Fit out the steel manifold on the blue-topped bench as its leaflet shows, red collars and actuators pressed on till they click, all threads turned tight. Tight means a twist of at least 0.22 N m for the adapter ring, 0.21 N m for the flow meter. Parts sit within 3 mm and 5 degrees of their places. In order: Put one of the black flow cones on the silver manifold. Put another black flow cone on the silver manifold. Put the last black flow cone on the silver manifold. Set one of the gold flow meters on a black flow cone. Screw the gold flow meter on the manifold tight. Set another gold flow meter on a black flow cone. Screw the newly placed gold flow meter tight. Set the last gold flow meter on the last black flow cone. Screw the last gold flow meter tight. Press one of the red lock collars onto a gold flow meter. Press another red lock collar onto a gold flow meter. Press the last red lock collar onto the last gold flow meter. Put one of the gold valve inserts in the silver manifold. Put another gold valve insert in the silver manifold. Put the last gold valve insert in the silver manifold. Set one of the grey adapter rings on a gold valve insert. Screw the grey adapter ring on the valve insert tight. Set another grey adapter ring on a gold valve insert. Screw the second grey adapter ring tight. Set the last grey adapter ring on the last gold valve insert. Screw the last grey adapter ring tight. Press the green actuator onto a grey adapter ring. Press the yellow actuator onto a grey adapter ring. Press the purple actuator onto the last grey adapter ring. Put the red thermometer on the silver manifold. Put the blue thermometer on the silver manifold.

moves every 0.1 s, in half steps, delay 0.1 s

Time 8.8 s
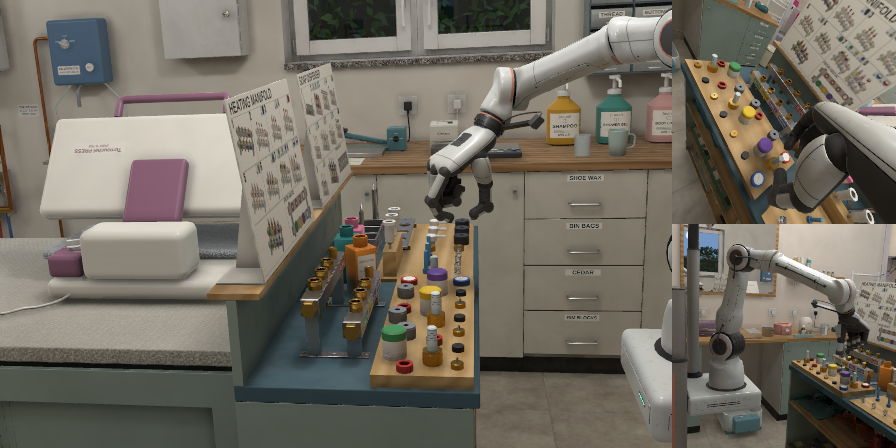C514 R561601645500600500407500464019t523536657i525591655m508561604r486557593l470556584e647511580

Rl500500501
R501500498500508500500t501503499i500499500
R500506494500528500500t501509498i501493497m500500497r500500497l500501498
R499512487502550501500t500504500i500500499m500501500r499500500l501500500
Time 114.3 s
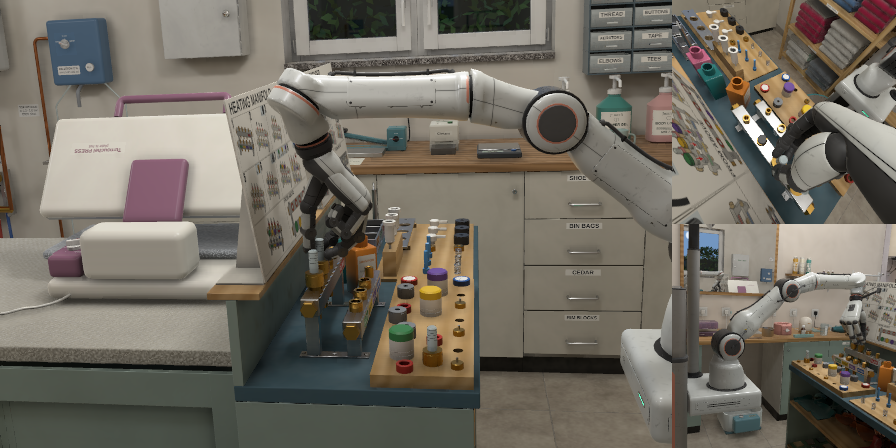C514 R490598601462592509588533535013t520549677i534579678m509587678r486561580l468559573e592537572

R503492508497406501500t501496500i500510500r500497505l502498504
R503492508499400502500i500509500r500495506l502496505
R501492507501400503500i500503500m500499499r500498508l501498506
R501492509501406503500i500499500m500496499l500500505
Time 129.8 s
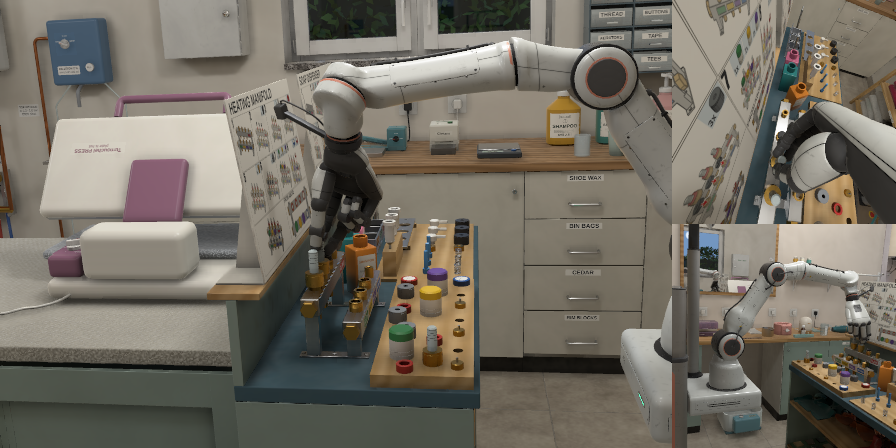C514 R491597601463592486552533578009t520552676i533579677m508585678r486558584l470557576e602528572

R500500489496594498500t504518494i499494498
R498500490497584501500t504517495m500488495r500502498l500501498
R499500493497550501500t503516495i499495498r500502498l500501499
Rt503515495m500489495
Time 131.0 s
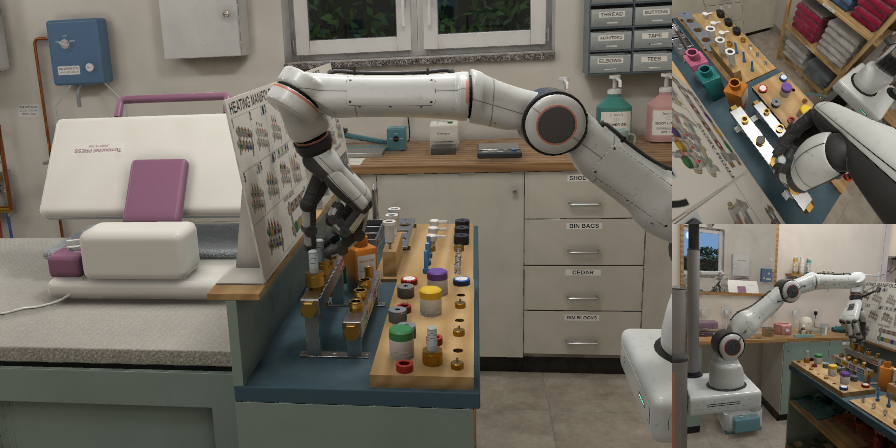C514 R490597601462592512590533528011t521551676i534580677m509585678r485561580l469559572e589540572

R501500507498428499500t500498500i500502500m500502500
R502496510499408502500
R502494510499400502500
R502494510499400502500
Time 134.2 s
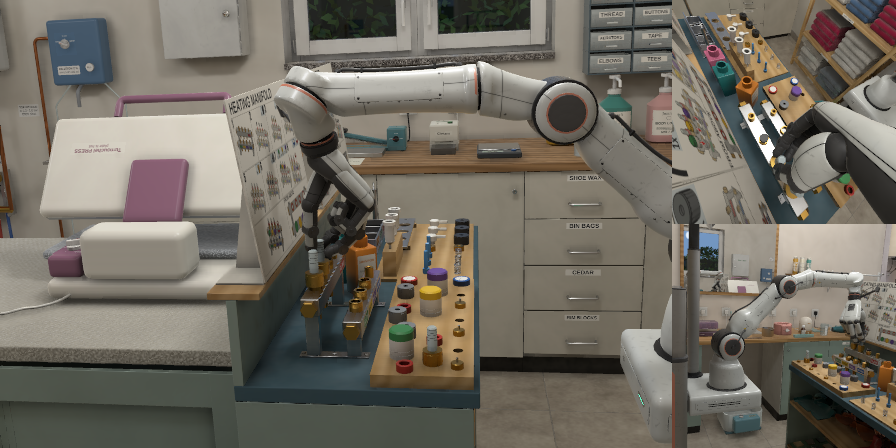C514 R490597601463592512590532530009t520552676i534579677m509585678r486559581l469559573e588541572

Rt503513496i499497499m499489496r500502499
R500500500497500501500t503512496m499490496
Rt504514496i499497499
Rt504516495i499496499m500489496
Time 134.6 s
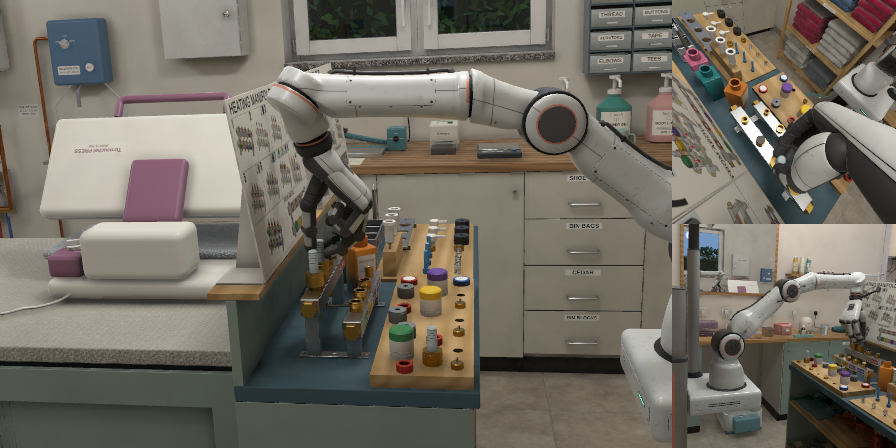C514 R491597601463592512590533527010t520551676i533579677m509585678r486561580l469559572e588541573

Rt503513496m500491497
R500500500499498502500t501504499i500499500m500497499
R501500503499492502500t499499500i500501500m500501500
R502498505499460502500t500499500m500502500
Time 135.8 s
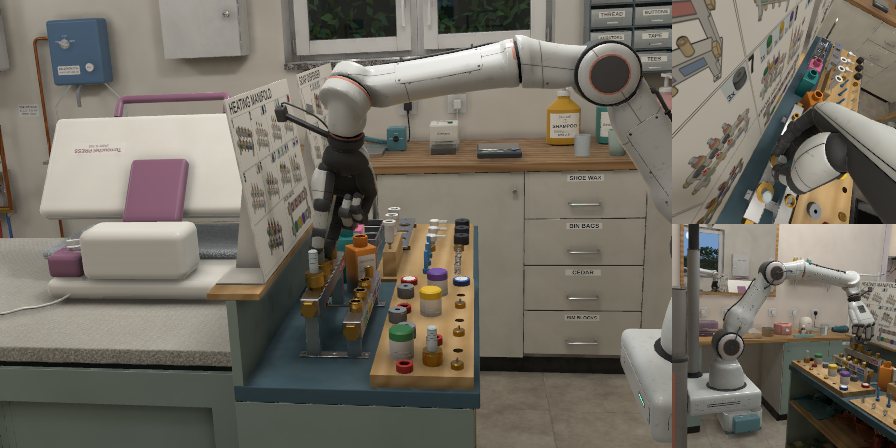C514 R491597601477592468508535594014t520549676i534581676m509586678r486561580l469559572e610523575

R497496503501432503500r501500500l499500500
R497496503499436502500
R497496501499442502500
R499496502498466504500r499500500l501500500
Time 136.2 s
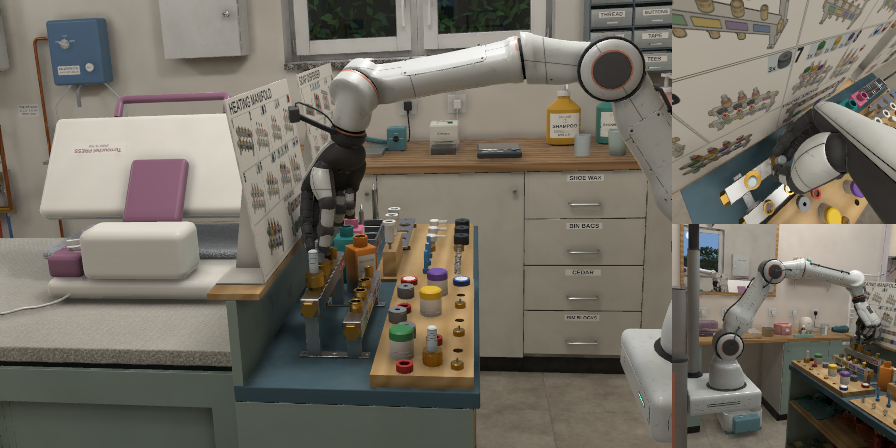C514 R490597602499592460455535582014t520549676i534581676m509586678r487561580l468559572e612522579

hold
hold
hold
Rt501502500i500502501m500496499r500496514l502496513
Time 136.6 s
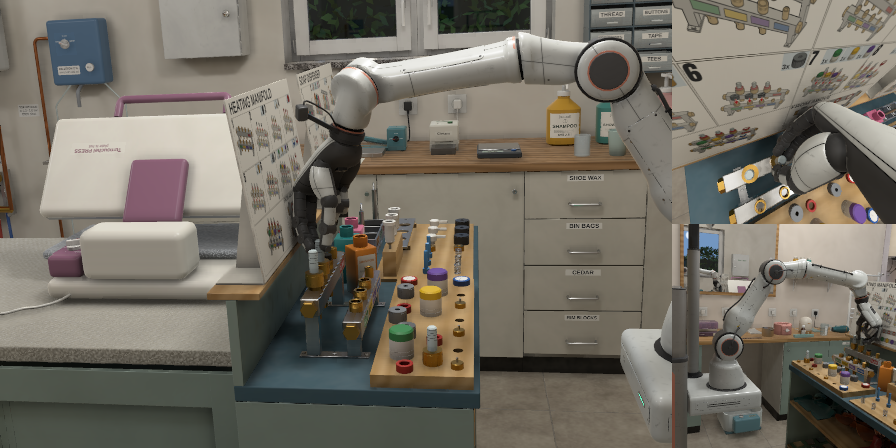C514 R490597602501591459447535577014t520549676i534581676m509586678r486561580l468559572e612522579

R502498501500506500500t501503501i500500502m500495500
R504498500500528500500t501503500m500499499
R508498497500550500500t501505499i499500500m500497499l500500502
R509500495502562501500t502515495i499496498m500492496r500501497l500501497
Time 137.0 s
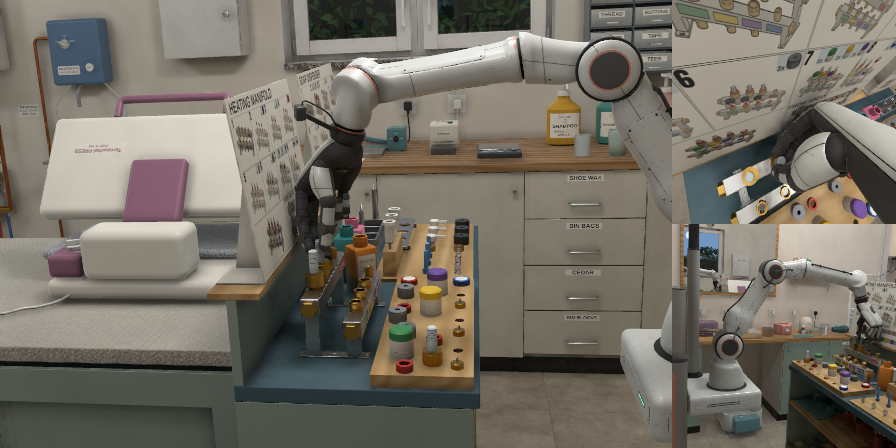C514 R491597602495591460458535584013t521550677i534582678m509585679r486557593l470555585e613521578

R506500496503566499500t503520492i498493496m499489495r500500496l501500496
R506500496501570498500t503517494i499494498r500500496l501501496
R507500494499576497500t503517494m499488495r500500496l501501496
R507498494499584497500t504520493i499495498m500488495r500500496
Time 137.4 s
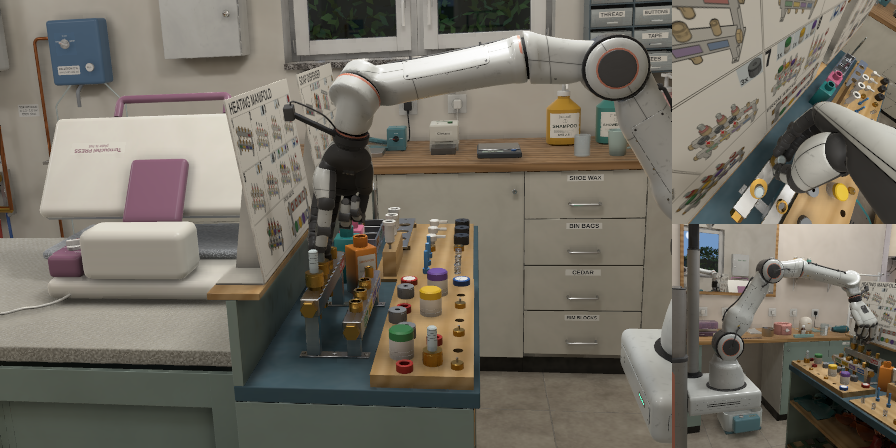C514 R491597602478592467499534594010t519551676i533580676m509585678r486557590l470556581e613521575

R506500492499592497500t504521493i499494498m500487495r500501496l500501497
R504500491498598499500r500501496l500501497
R501500492498600499500r500501496l500501497
R500500494496596498500t505519494r499501496l500501497
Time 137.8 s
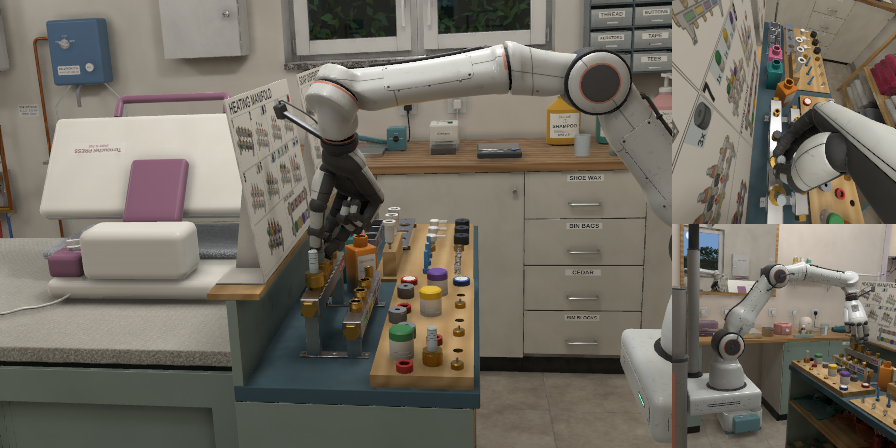C514 R491597601462592489559533574009t519552676i533580677m509585679r486558585l470557577e603527572

R499500493496584500500i499496498m499488495l500501497
R500500496497550501500t505518495i499496499r499502498
Rt505517495r500502498l500501498
Rt505516495i499496499
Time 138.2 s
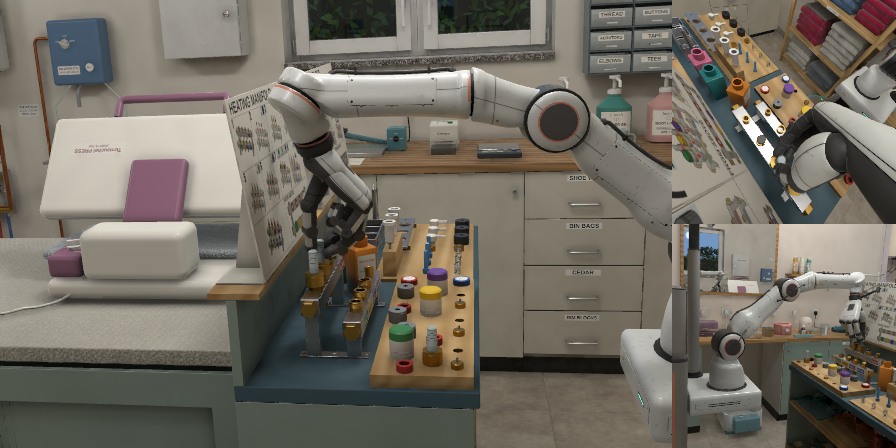C514 R491597601463592513590532529010t519552676i533580677m509585679r486559581l469559573e588541572

Rt505515495i499497498m499489495r500502499
Rt503511497i499498499m499492497
Rt501504499i500499500m500497499r499500500
R501500503499492502500t499500500i500500501m500501500r500499500
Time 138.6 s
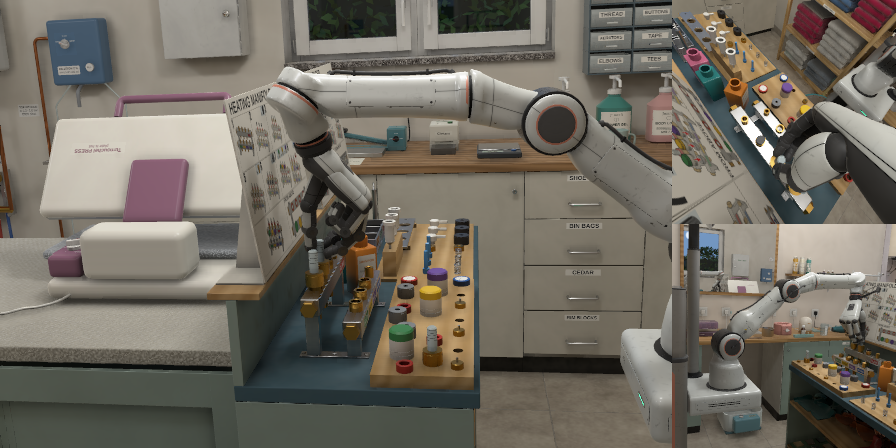C514 R491597601463592512590533528010t520552676i533580677m509585678r486561579l469560572e588541573

R502500505499462502500t499499500i500501500m500502500
R503500508497428501500t499498500i500502500m500503500
R502496510497408501500t500498500
R502494510499398502500i500501500m500501500
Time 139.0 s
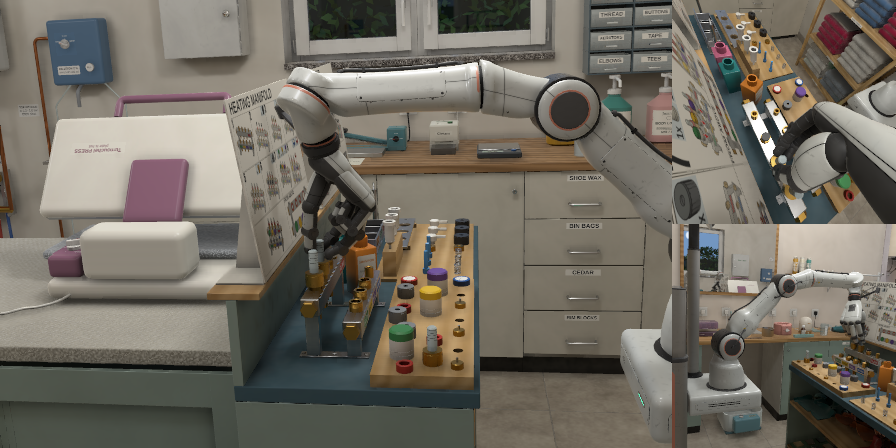C514 R490597601461592496574533559014t519549677i533582677m509587678r486560580l469559572e599530573

R501494507501400503500t501499500i500501500m500499500r500499502l500499502
R501494507501406503500i500502500r500499506l501497508
R498494506502414501500t501499500m500498500r500499505l501497507
R497496507501420503500l501499503
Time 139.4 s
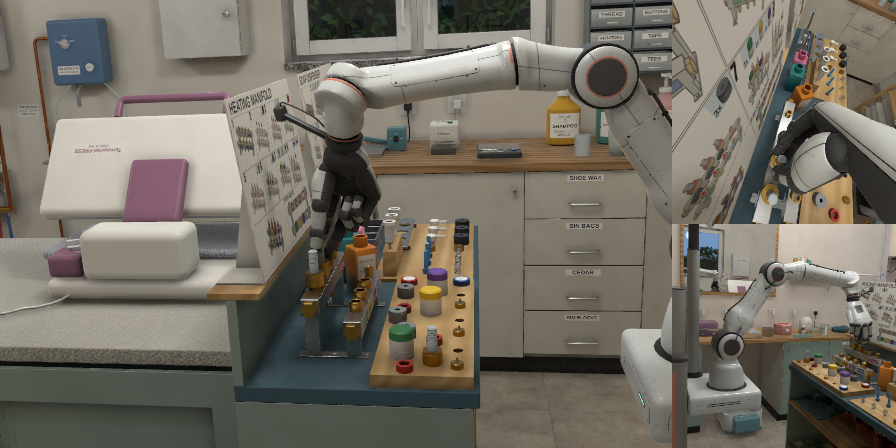C514 R491597601472592472522534591016t520548677i533583677m509587679r486559582l469558575e609523574

R496496505499426502500r500499503l500500502
R497496503499434502500t501500500m500499499l501500502
R495494502501438503500r500500503
R497496503500444504500r500500503l501500502
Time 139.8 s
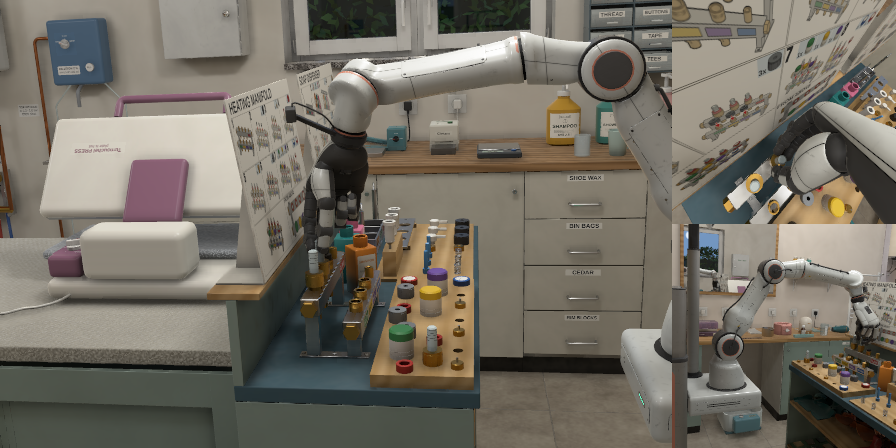C514 R491597602494592461465535587017t521547677i533584677m509586678r486558588l469556580e612522578

R499496502498464504500r500500503l500500502
Ri500501501r500500503l500500502
Rr500500503l500500502
Rl501499502
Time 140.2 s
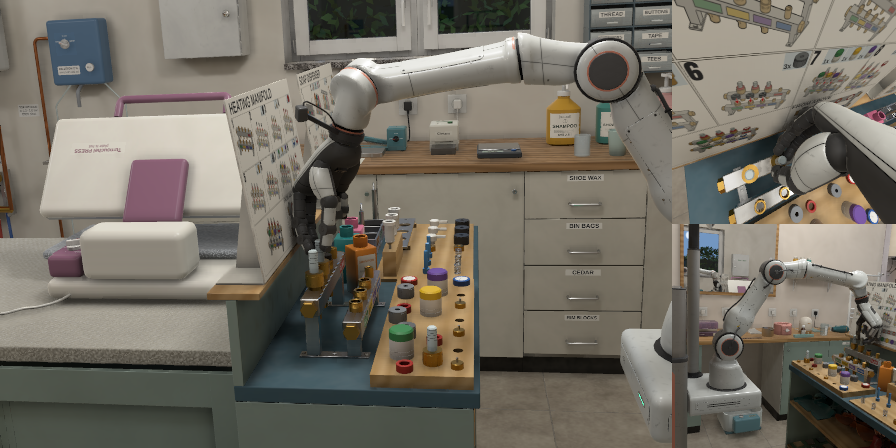C514 R490597602502591460446535577017t521547677i533585678m509586678r486558591l469556582e612522579

Rt500503500i500497500r500499502
R502498501500502500500t501503499i500497499m500499499
R502498501500506500500t501513497i499493498m500494498r500500498l500500498
R504498500500528500500t502522493i498489496m499489496r500500496l501500496
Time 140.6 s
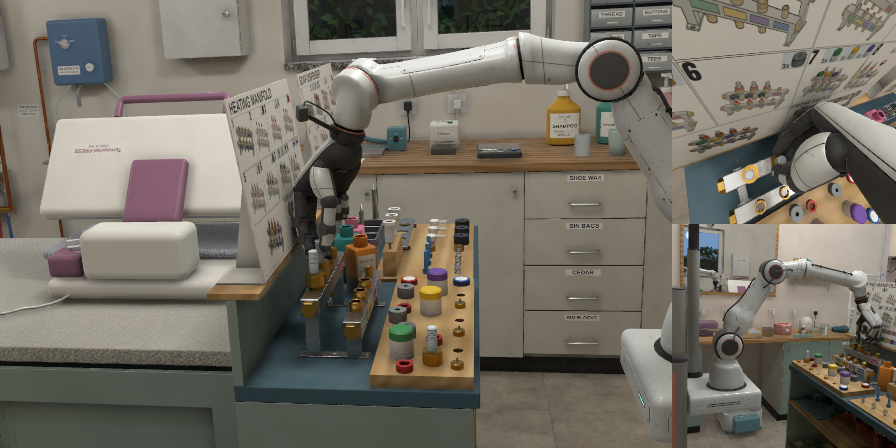C514 R490597602501591460447535577014t521549676i533583678m509585677r486557593l470555584e612522579

R507498499500550500500t503527490i498488496m499486495r500500496
R508498497500562500500i499491496m499486494r500500496l501501496
R508500497501564498500t504524491i499492497r499500496l501501496
R509500495499570497500t504523492i499494498r499500496
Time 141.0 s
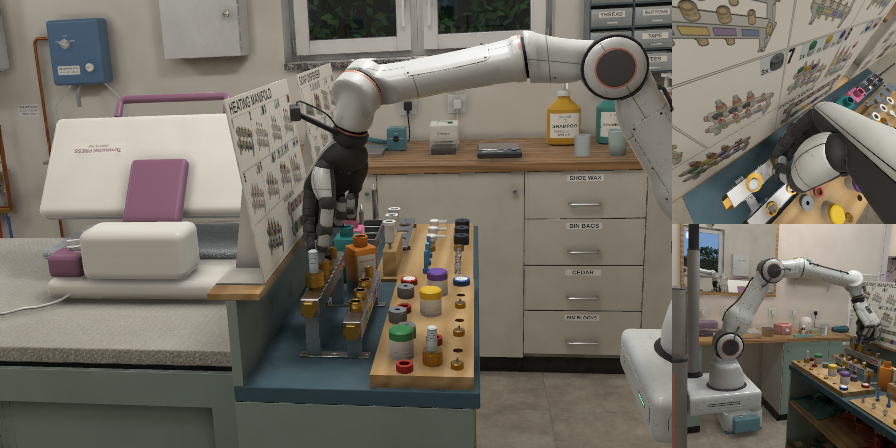C514 R490597602485592463480534592009t520552676i533578676m509586678r486557588l470556579e613521576

R509500495499576497500t504521492m499486494r500501496l500501497
R509500495497584497500t504521493i498495498r500501496l500501497
R508500492496592498500t504520493i499496498m499487494r500501496l500501497
R506500492496596498500t504519494m499487495r499501497l500501497
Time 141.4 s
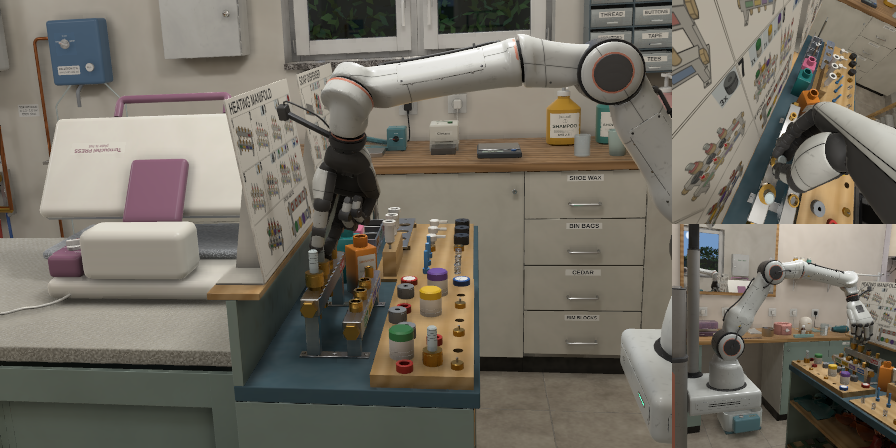C514 R491597602466592479537533587009t520552676i533578676m509586678r486558583l470557575e606525573

R504500491496598498500t504518494i499496499m499488495r499502498l500501498
R501500492496594498500l500501498
R501500492496584498500t504518494r500502499l500501499
R500500494496550500500t504517494i499497499r500502499
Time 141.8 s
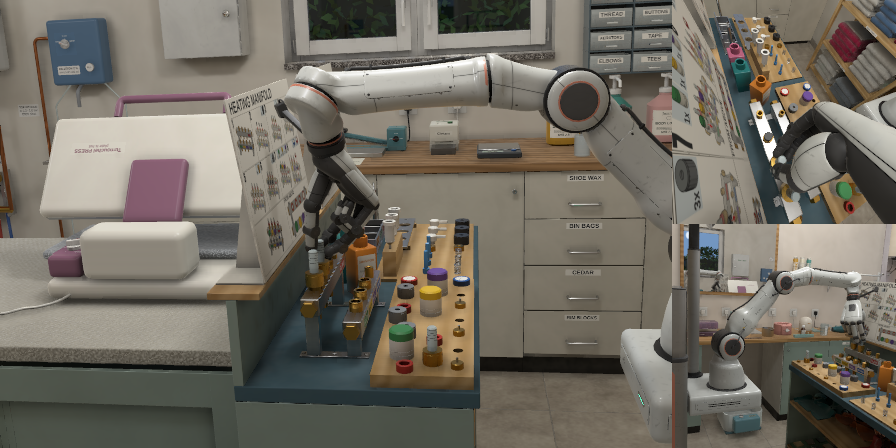C514 R490597601461592508585532541009t521551676i533578677m509585678r486559580l469559572e590539572

Rr500502499
Rt503516495
Rm500490496
Rt502512496i500498499m500492497
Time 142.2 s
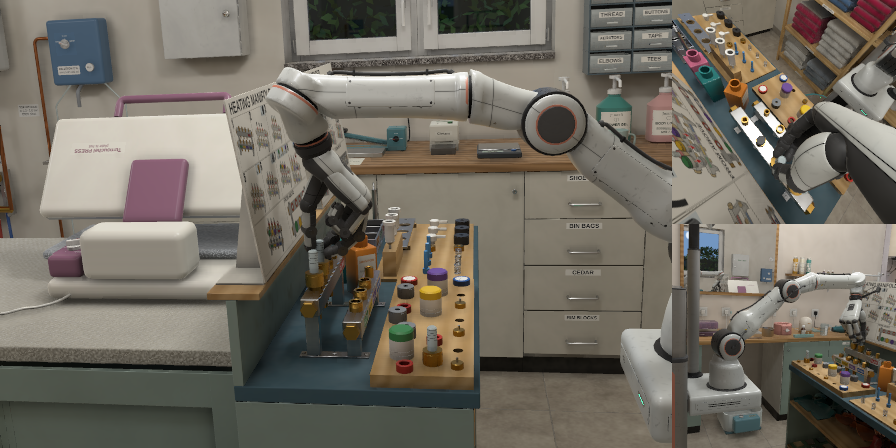C514 R491597601463592513590533527010t521551676i533578677m509585678r486561580l469559572e588541573

Rt501504499i500499500m500497499
R502500501497492501500t500499500i500501500m500501500
R503500503497460501500t500499500
R503500508499426502500t500499500i500502500m500502500
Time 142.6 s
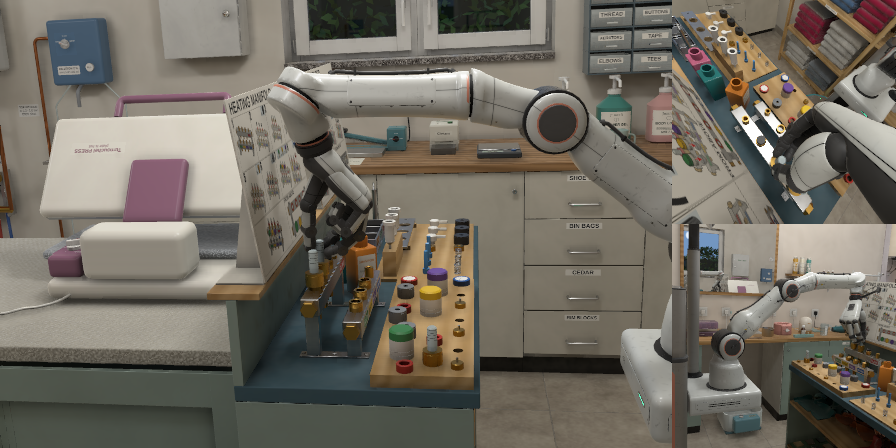C514 R490597601462592507587533538012t522549676i533580677m509586678r486561580l469559572e591538572

R503496508499404502500
R501494509497398501500m499500500
R501494509499398502500m500499500
R499496508499402502500
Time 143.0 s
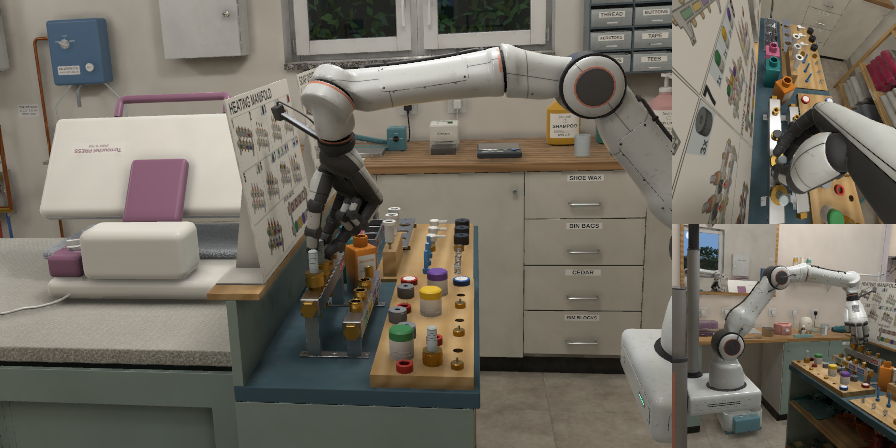C514 R491597602467592478539534585014t522549676i533581677m508586678r486561580l469559572e606525573

R498496506501410503500i499499500m500499500
R497496507501418503500
R497496503501426503500
R497496503501432503500
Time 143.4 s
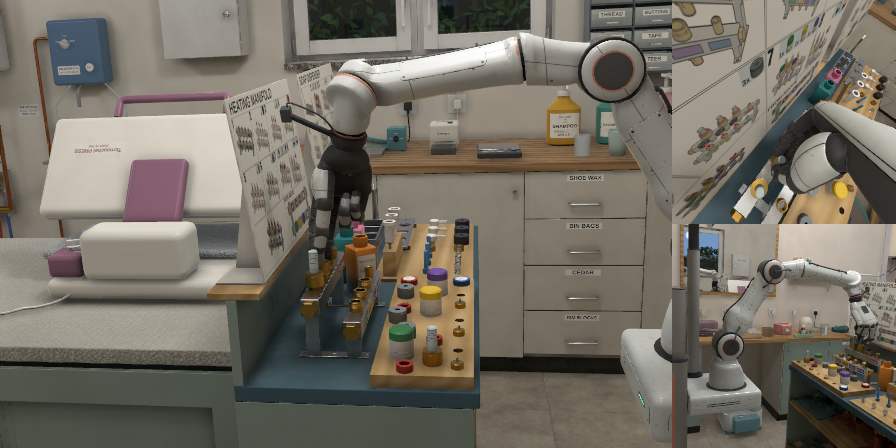C514 R491597602487592463482535592014t522549676i533582678m508586678r486561580l469559572e612522576

R497496503499436502500i500498499
R497496501498442504500
R497496501500464504500r501500500l499500500
R500496500500486504500
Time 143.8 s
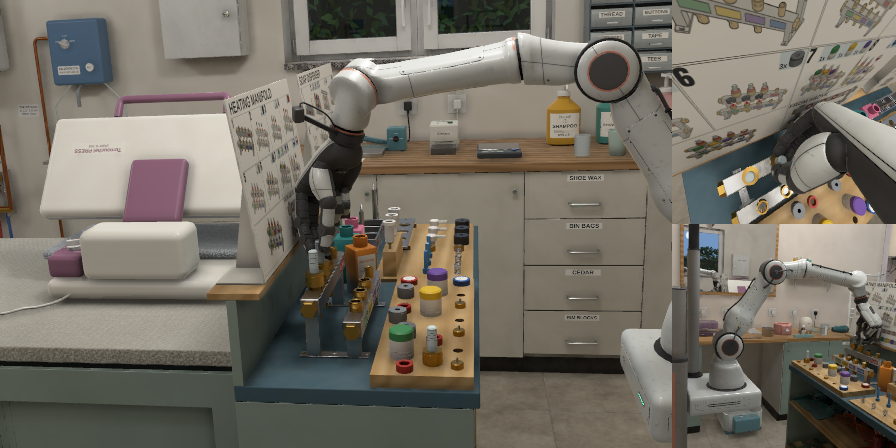C514 R490597602502592460448535578013t522549677i533581677m508585678r486561580l468559572e612522579

hold
Ri500499499r499500500l501500500
Rt500502500i501503501r499496514l503496513
Rt500505499i500501501m500498499l502496512
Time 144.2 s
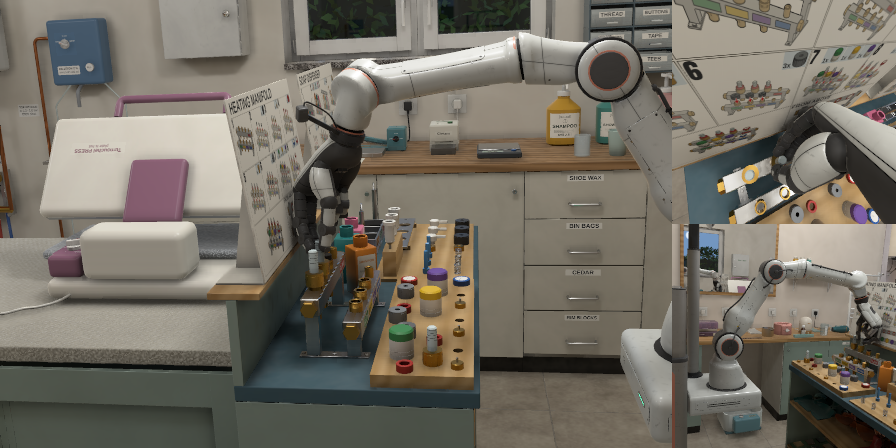C514 R490597602501592460446534577013t522549677i533581677m508586678r486560582l469558575e612522579

R504498502500506500500t501511497i500498500m500494498r500498507l501498507
R504498500500528500500t501512496i499495498m500493497r500500496l501501496
R507498499500550500500r500500496l502501496
R507498499500560500500t501513496i499497499m500492497r500500496l501501496
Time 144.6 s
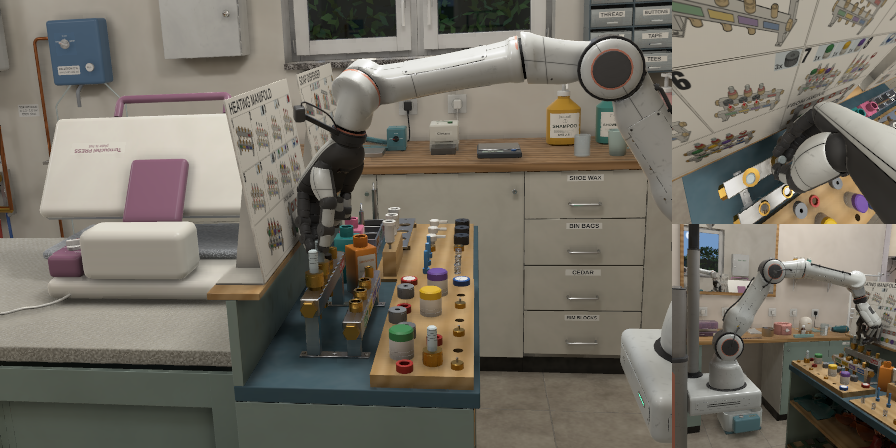C514 R490597602493592461463534586010t521551676i533580676m509586678r486557588l470556579e613521578

R508498497501566498500t502516495i499496499m500490496r500501496l500501497
R508498497499572497500t503518494i499495498m499489495l500501497
R508498497499576497500t504520493i499494498m499487495r500501496l500501497
R507498494499584497500t504522492i499493498m499486494r499501496l500501497
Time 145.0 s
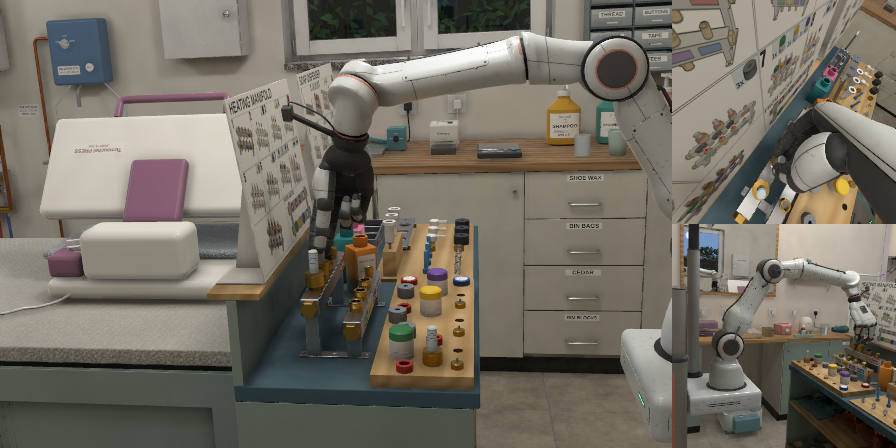C514 R491597602473592470513534593010t521552676i533579676m509586678r486558584l470557576e611522574

R507498494499592497500l500501497
R505498493498598499500r499502498l500501498
R503498493498600499500t504521493i499495498m499487494r500502498l500501499
R501498492496594498500t504520493m499488494
